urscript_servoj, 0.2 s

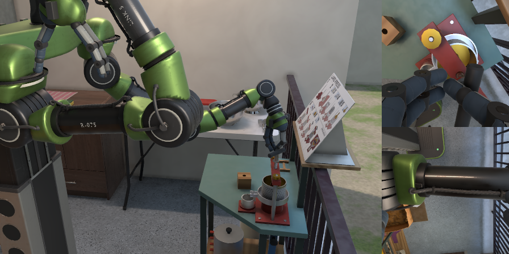R joints 6 91 122 4 108 -3, 236 -244 1569, 0 0 -100, 100 0 0, 126, tips 0 -75 146, 12 74 147, -12 74 147. L joints 27 44 71 36 -95 124, 685 451 1081, 0 0 -100, 78 -63 0, 0, tips 0 6 145, 12 -7 147, -12 -7 147. Torso joints 699. Base. Camera 631 -930 1762, -19 90 -40, 98 20 -1
servoj([0.1059, 1.5829, 2.1226, 0.0711, 1.8827, -0.0595]) # right
rq_move(0) # right
set_thumb([0.000, -0.075, 0.146]) # right
set_index([0.012, 0.074, 0.147]) # right
set_middle([-0.012, 0.074, 0.147]) # right
servoj([0.4645, 0.7598, 1.2468, 0.6252, -1.6515, 2.1679]) # left
rq_move(255) # left
set_thumb([0.000, 0.006, 0.145]) # left
set_index([0.012, -0.007, 0.147]) # left
set_middle([-0.012, -0.007, 0.147]) # left
set_torso([0.699])
set_base([0.000, 0.000, 0.0000])

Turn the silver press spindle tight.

servoj([0.1079, 1.5802, 2.1207, 0.0724, 1.8864, -0.0606]) # right
servoj([0.4045, 0.8586, 1.0500, 0.6012, -1.5367, 2.1543]) # left
set_thumb([0.000, 0.001, 0.142]) # left
set_index([0.012, -0.001, 0.144]) # left
set_middle([-0.012, -0.001, 0.144]) # left
set_base([0.000, 0.000, 0.0001])
